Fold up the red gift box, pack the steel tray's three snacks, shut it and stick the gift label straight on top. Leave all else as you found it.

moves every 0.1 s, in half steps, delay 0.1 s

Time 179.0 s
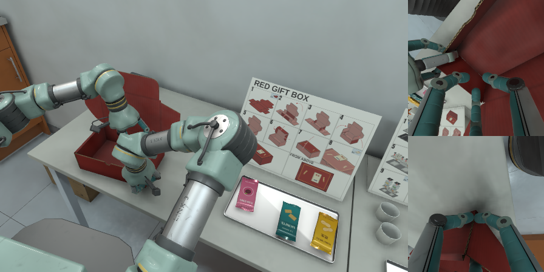C542 R462680388499596529402505480008t500487641i505502643m484508643e517588344 L456658412529595490419530550029t500523647i519489646m480489647e375619395

Rt501518489i475481473m523490485 L582498494493506471500
Rt501517489 L556528493496504480500
Rt501517489i475480472 L528536496
Rt501517489 L508526498
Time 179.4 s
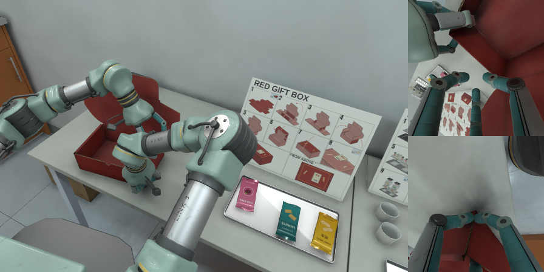C542 R462680388499596529402505480007t500487640i505502642m485507642e517588344 L472655411546587484429548552030t500523647i520489647m480488647e382624395

Rt501517489m522491486
hold
hold
hold
Rt501518489i475479471m521491487
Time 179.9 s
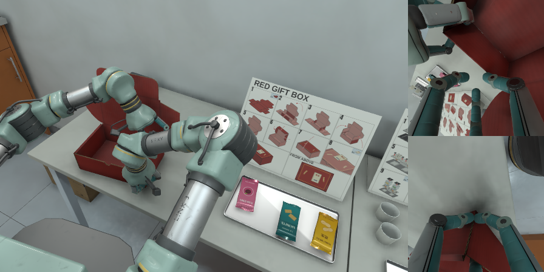C542 R462680388499596529402505480007t500487640i505502642m485507642e517588344 L473658411548586484429549552030t500523647i520489647m480488647e382627395

R501498497 L497498499
hold
L497498497
Rt501518489m520492488
Rt501518488i475478470
hold
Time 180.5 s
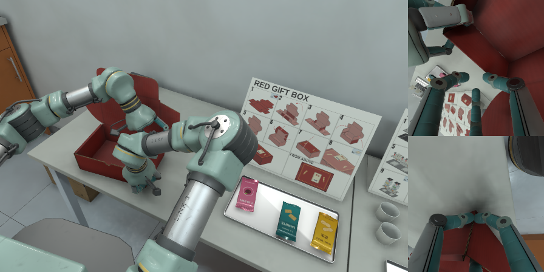C542 R462680388498596529402505480007t500487640i505502642m485507642e517588344 L472658411548586484429549552030t500523647i520489647m480488647e382627395

hold
Rt501518488m519493489 L502498499
Rt501519488 L504500501
Rt501519488 L504504501
Rt501519488i475477470 L502508499
Rt501519488 L499510498
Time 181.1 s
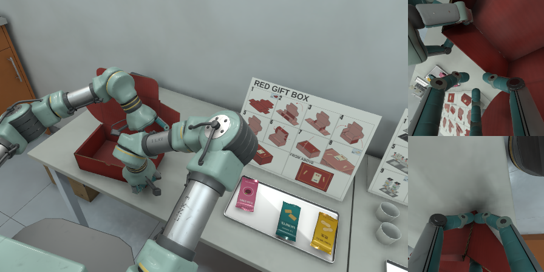C542 R462680388498596529402505480007t500487640i504502642m485507642e517588344 L473658411548586484429549552030t500523647i520489647m480488647e383627395

Rt501519488i475477469m518493490 L497512497
Rt501519488m518494490 L497514497t500503501
Rt501519487 L497514497
Rt501519487 Lt500507503
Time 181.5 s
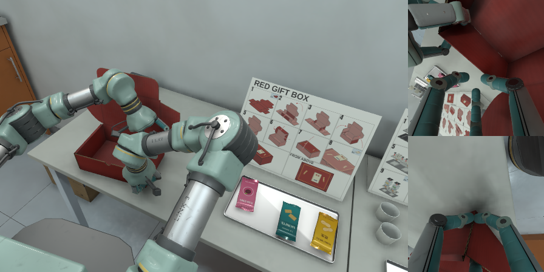C542 R462680388498596529402505480007t500487640i504501642m485507642e517588344 L473660412548586484430548552027t500518644i520489647m480488647e382628395

Rt501519487i475477469 L499510496t500509504
Rt501519488m517495491 Lt500511505
Rt501519487 Lt500512505
Rt502519487 Lt500514505
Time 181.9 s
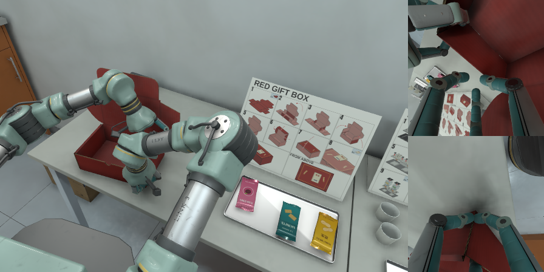C542 R462680388498596529402505480007t500487640i504501642m485507642e517588344 L473660412548586484430548552026t500517644i520489647m480488647e382628395

Rt502519487i475476468 Lt500515506
Rt502519487 L501508496t500516506
Rt502519487 L501502496t500517506
Rt502519487m516496492 L501498496t500517505
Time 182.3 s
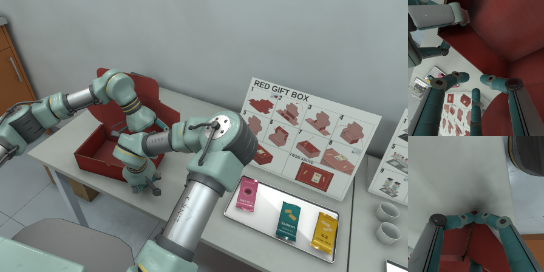C542 R462680388498596529402504480006t500488640i504501642m485507642e517588344 L473660412548586484430548552027t500518645i520489647m480488647e382628395

Rt502519487 L501496497t500517505
Rt502519487 L499496498t500516504
R499498498t502518488i476483473m519495490 L499498498
R501498496t500517491i473492478m530489481 Lt500507501
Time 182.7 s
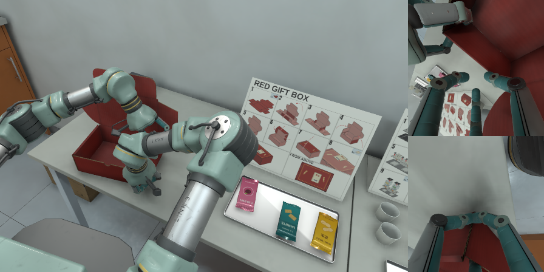C542 R462680388498596529402504480008t500489639i503494639m483507643e517588344 L473659411547587484429548552034t500529649i520489647m480488647e383627395

R503498495i473492478m527486482 Lt500492498
Ri473490477m523484483 Lt500488497
Ri473489476 Lt500489497
Rt500519488i471488474m523483481
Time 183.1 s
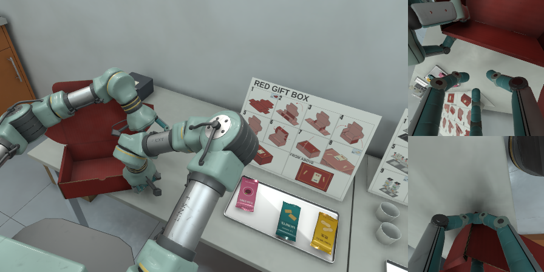C542 R462680388499596529402505480004t500489641i502497640m490511642e518588344 L473659411548586484429549552034t500528648i520489647m480488647e383627395

Rt500520488
hold
Rm524482481
Rm525481478
hold
Rt500522486
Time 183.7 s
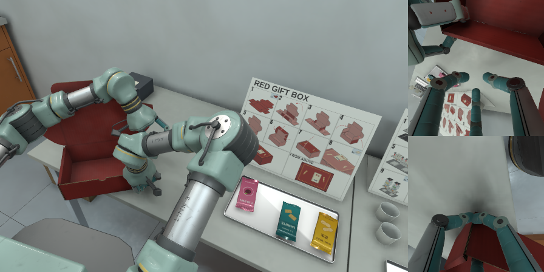C542 R462680388499596529402505480005t500488642i502496641m490510643e517587344 L473659411548586484429549552030t500523647i520489647m480488647e383627395

hold
L497494497501492502500
L493484498499470504500
L485476498500450508500
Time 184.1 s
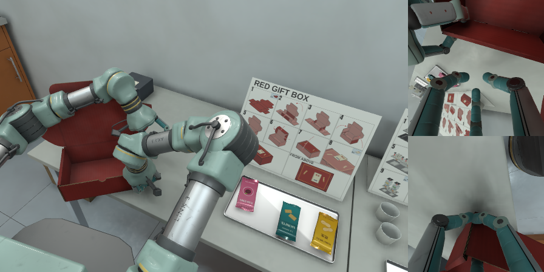C542 R462680388499596529402505480005t500488642i502496641m490510643e517587344 L473659411547587484429548551030t500523647i520489647m480488647e383627395

L477476501500438508500
L471482503502436506500
L466490506503436501500
L464494507501436497500
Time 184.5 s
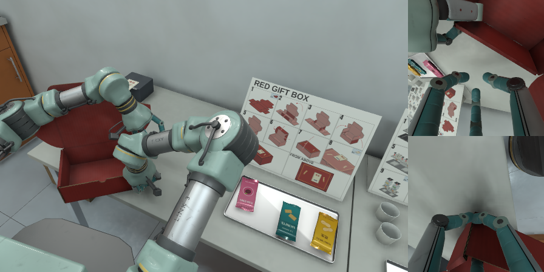C542 R462680388499596529402505480005t500488642i502496641m490510643e517587344 L469655412546589501413545523030t500523647i520489647m480488647e378625395

L462498505502436493500e465518502
L464500505502444493500e469520501
L468506504501464496500
L475510501499482498500
